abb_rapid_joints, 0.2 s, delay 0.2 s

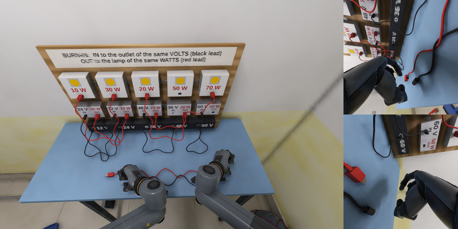R joints 2 30 -51 99 -43 -89 55, 459 -250 69, 6 -71 -71, 97 -12 20, 14, tips 17 25 107, 26 68 109, 6 44 75, -13 40 67. L joints -2 25 -58 98 -46 -104 65, 380 221 50, -8 70 -71, -93 -31 -20, 12, tips 17 -26 108, 26 -66 109, 6 -44 75, -13 -41 67. Torso joints 819. Base. Camera 131 2 725, 70 2 -72, 3 -100 0
T_ROB_R: MoveAbsJ [1.7,30.3,-51.2,98.9,-42.8,-88.8,55.5], vmax, fine, tool0;
T_ROB_R: g_MoveTo 13.9;
T_ROB_R: Set_thumb [17.5,25.4,107.4];
T_ROB_R: Set_index [25.9,67.9,109.1];
T_ROB_R: Set_middle [5.6,43.9,75.1];
T_ROB_R: Set_ring [-13.1,39.8,66.9];
T_ROB_L: MoveAbsJ [-1.7,25.3,-57.8,98.2,-45.6,-103.8,64.6], vmax, fine, tool0;
T_ROB_L: g_MoveTo 12.1;
T_ROB_L: Set_thumb [17.3,-26.4,107.8];
T_ROB_L: Set_index [25.7,-66.2,109.0];
T_ROB_L: Set_middle [5.6,-43.6,75.2];
T_ROB_L: Set_ring [-13.1,-40.6,66.9];
Set_torso [819.2];
Set_base [0.0,0.0,0.0];

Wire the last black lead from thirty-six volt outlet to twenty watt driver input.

T_ROB_R: g_MoveTo 14.1;
T_ROB_R: Set_thumb [17.6,25.4,107.4];
T_ROB_R: Set_index [25.6,68.0,109.1];
T_ROB_R: Set_middle [5.6,43.9,75.2];
T_ROB_R: Set_ring [-13.1,39.7,67.0];
T_ROB_L: MoveAbsJ [-1.8,25.3,-58.8,94.2,-45.5,-100.1,66.8], vmax, fine, tool0;
T_ROB_L: g_MoveTo 12.3;
T_ROB_L: Set_thumb [16.7,-26.9,107.9];
T_ROB_L: Set_index [25.5,-66.2,109.4];
T_ROB_L: Set_middle [5.6,-43.6,75.3];
T_ROB_L: Set_ring [-13.2,-40.7,66.9];
